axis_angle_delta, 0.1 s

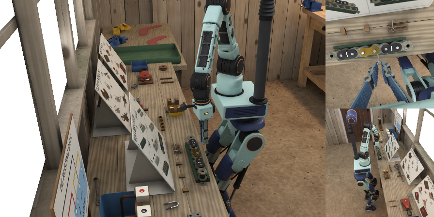R 225 334 102, -7 -1 -100, 14 -99 0, 12. Base. Camera 523 1754 1007, -7 -88 -46, -99 10 -3

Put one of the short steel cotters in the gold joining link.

position: -1.1 1.0 -2.0; rotation: 0.81 0.32 0.49 0.4; gripper: 0.9
base: 0.0 0.0 0.0
